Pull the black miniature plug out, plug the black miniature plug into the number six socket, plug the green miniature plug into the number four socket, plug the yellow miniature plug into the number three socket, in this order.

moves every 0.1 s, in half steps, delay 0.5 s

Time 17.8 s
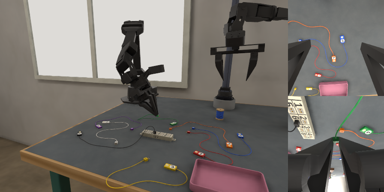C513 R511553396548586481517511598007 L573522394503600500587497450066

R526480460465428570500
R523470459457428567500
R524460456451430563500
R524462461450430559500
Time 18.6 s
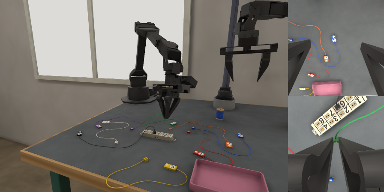C513 R518551385485594471435513575007 L579522391503600500587497450066

R510528489
R506520493
hold
R503496497496498502500
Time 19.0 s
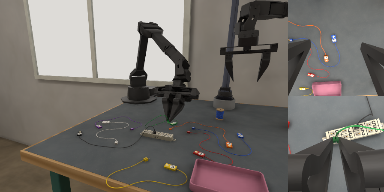C513 R521552380474578444411502545007 L579522391503600500587497450066

hold
hold
R506496499
R510500502496496500500
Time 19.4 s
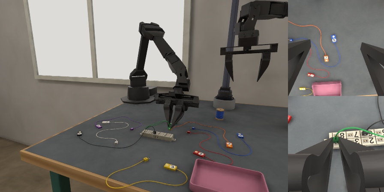C513 R523556379475573436406498534007 L579522391503600500587497450066

R510504502
R509504500496494502500
R506502499496494502500
R504500498496496502500
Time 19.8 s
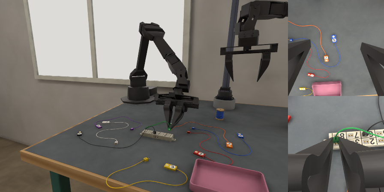C513 R523557379475572435406497533007 L579522391503600500587497450066

R503500501
R501500502498498501500
R502500504
hold
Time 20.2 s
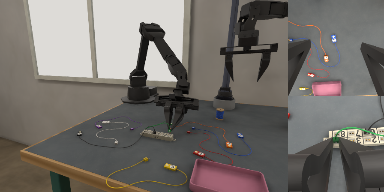C513 R523558379476571434405497532007 L579522391503600500587497450066

hold
R501474493497502497500
R500450485491502495500
R499444483
